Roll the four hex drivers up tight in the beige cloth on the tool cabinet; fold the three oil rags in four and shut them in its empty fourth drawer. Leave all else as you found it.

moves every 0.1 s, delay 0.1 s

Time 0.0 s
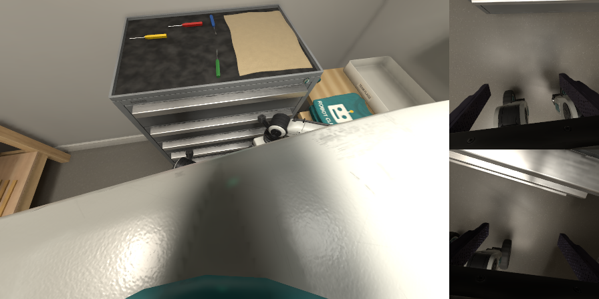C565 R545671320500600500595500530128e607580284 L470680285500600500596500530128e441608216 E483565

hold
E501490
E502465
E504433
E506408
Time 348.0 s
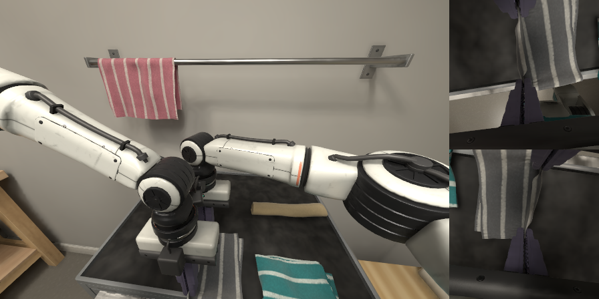C528 R487606315503600492401504511004e550534283 L481604285503600491599496489003e413501296 E515528

R496503499 L496504499500500501500e495509504
R498502500 L498502500e498506503
hold
hold
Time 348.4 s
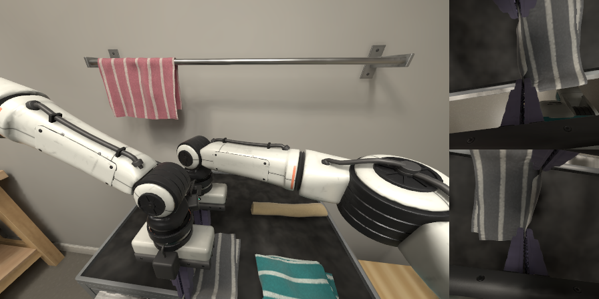C528 R486607315502600492401503511004e549535283 L480606284502600491599497489003e412504297 E515528

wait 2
R500501499 L499500499
R499501498499500501500 L499500497
R499501496 L499500495499500501500
R499501495498500502500 L498500494499500502500
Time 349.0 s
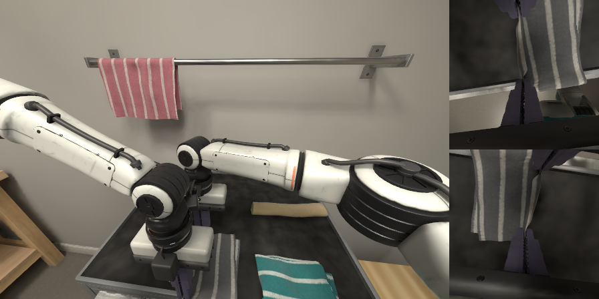C528 R485607314502600491401503511004e549535283 L479606284502600491599497489003e412504297 E515528

R499501495498500502500 L498500495
R499501497498500501536 L499500496499500501537
L499500497
R500501499
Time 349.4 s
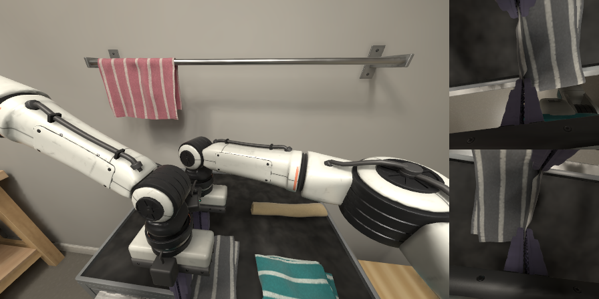C528 R485607312500599488401501512004e550536283 L479606282500600490599499489003e413503297 E515528

hold
hold
hold
hold
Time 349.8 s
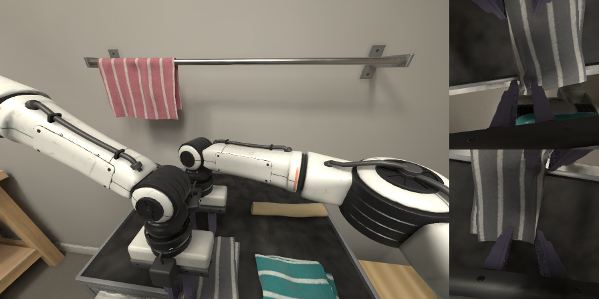C528 R485608312500599488401501511040e551536283 L479606282500599490599499489040e413503297 E515528

hold
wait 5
R500497501 L500498500
R500494501500500501500 L500495501500500501500
R501489501500500502500 L500491501
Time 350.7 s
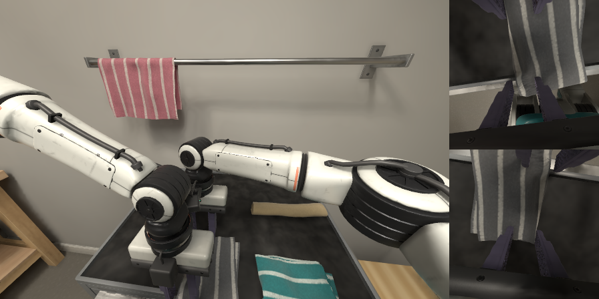C528 R485607312500599488401501511040e551535283 L479605282500599489599499489040e413503297 E515528

R503486501500500503500e507490500 L500489501500500502500
R505485502500501503500 L501487502500501503500
R506485503501503503500 L501487502500502504500
R507486503501504503500 L502487503501503504500
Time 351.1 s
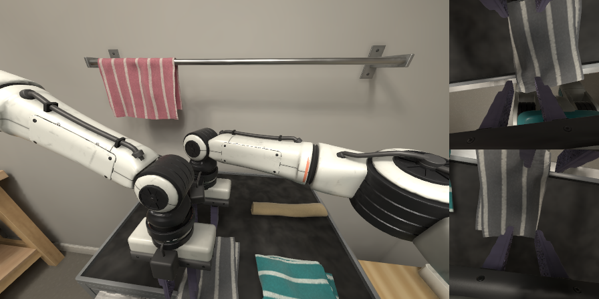C528 R486601313495599489401497513040e556532283 L479600282496599490599503488040e414501296 E515528

R509487504500504503500 L503488503501504503500
R508491504500503502500 L503492502500504502500
R505495502500502501500 L502495501
R502498501 L501498501500501501500
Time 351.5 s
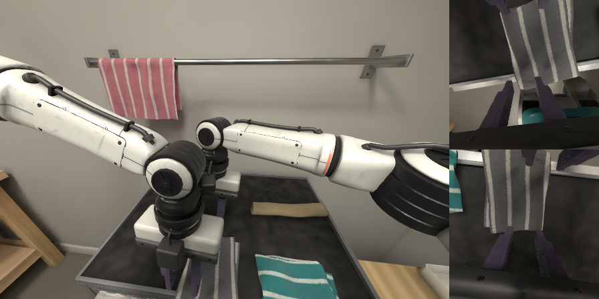C528 R490596315491599490402493518040e560530283 L480596283491599491598507483040e417499295 E515528

hold
hold
hold
B500500505
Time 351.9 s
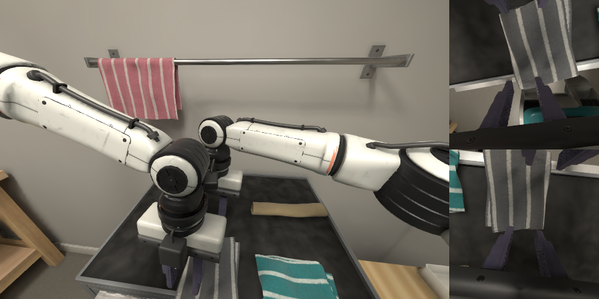C528 R490595315491599490402493518040e561530283 L480595284490599491598508482040e418499296 E515528

B500500519
L499500500 B500500537
R498500500 B500500551
B500500556
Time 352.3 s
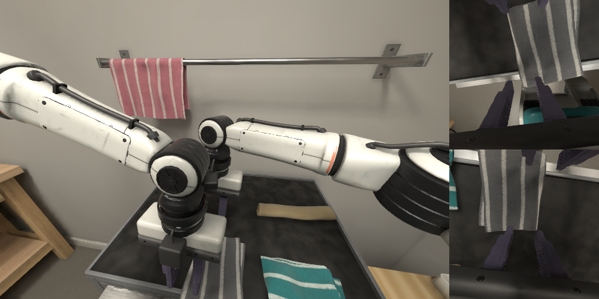C528 R490596315491599490402493518040e558530284 L480595284490599491598508482040e415499294 E515528

L499500499 B500500553
B500500541
L501500500 B500500523
R501500500
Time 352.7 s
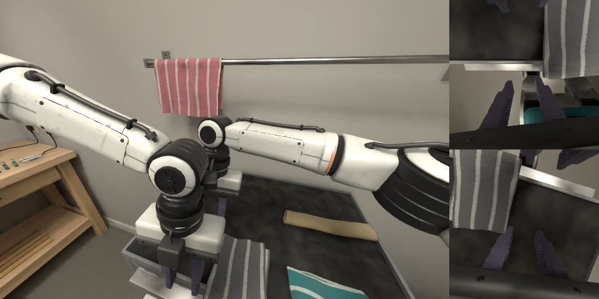C528 R490596315491599490402493518040e560530283 L480595283491599491598508482040e417499295 E515528

R502500500
hold
hold
hold
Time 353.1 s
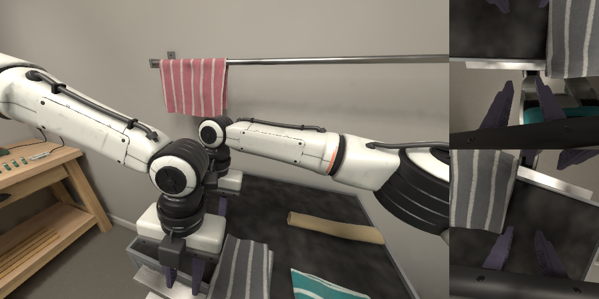C528 R490596315491599490402493518040e560530283 L480595284491599491598508482040e417499295 E515528

R502500500500502500500 L497499503500503500500
R504499501500506501500 L494499507501506500500
R507498502501511501500 L488498513502511500500
R510497503501515501500 L483497518502515500500
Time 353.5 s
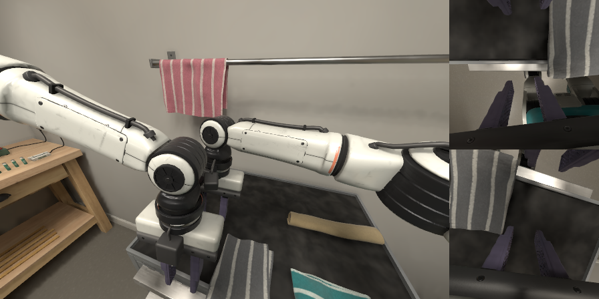C528 R491595315490599491403492524040e564530283 L478595286490599492597508476040e414500295 E515528

R511496503501517502500 L481496521503517500500
R510496504501518502500 L482496521503518501500
R509496504500517502500 L483496521503518501500
R508496505500517502500e512494496 L483495522503518501500e483506493
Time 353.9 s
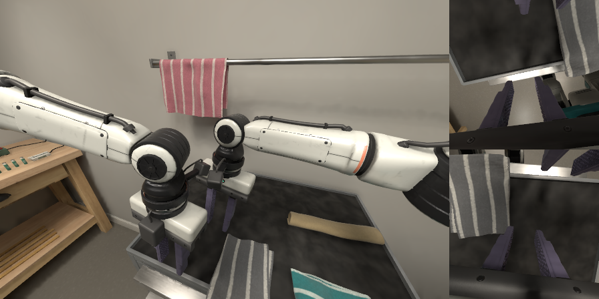C528 R496594317485599496413489548040e571529281 L470593295489599499587509452040e405504293 E515528

R507496506501517502500e511492496 L484495523503518501500e483505492
R506496506501517502500 L485495523504517501500e484507493
R505496506501518502500 L486495523504517500500e485510494
R505495507501518502500 L487495523503518500500e484509493
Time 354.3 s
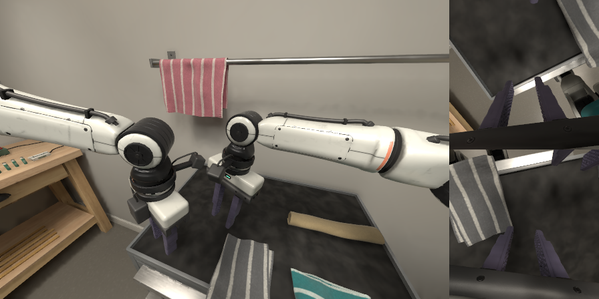C528 R499592319482598501429486569040e576526280 L463591305489599507571513431040e397508290 E515528

R504495507501517502500 L487496523503518501500
R504496508501517501503 L488495524503518501503
R503496509502516502500 L490495524504517501500
R501495509504515503500 L490495525506516501500
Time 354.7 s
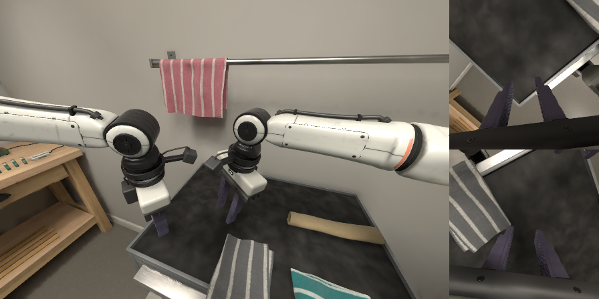C528 R500590322480598507448483584040e578524279 L458589314491599513553515416040e392511287 E515528

R500494510507514504500 L491494526509515501500
R498494512511513504500 L491493528512514502500
R497494513512512504500 L492493529513513502500
R496493514512512504500e502487495 L492493530512513501500e489507491
